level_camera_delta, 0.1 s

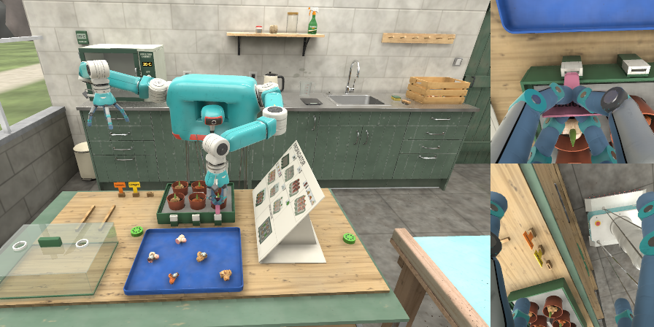R -573 390 1162, -1 100 1, 87 0 49, 126, tips 0 -73 123, 73 0 123, 0 73 123, -72 0 123. L -89 575 851, -1 100 0, -69 0 -73, 2, tips 0 8 123, 7 0 123, 0 -8 123, -7 0 123. Base. Camera 692, 1 45 90, 100 -2 0

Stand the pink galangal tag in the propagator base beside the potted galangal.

R500500500t500500500i500500500m500500500r499500501 L499503500500500500498t500492496i487502493m498512492r516502490 B500500500
